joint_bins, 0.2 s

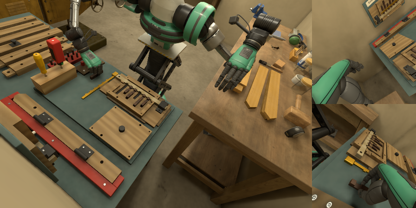R joints 81 61 -94 106 112 -54 -56, 417 -151 841, -7 0 -100, 3 100 0, 2, tips 15 35 124, 16 59 125, 7 44 66, -9 41 58, -21 40 53. L joints -5 63 66 127 84 -111 12, 314 441 1141, 0 0 -100, -100 1 0, 96, tips 15 12 123, 21 -106 124, 4 -106 125, -13 -107 122, -28 -104 102. Torso joints 251. Base. Camera 907 410 1515, -61 -20 -77, -54 82 21

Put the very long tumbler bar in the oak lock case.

131 130 130 130 129 124 131 0 128 128 128 128 128 128 128 128 126 127 129 128 128 129 127 128 128 128 128 128 128 128 255 128 128 128 128 128 128 128 128 128 128 128 128 128 128 128 128 128 128 128
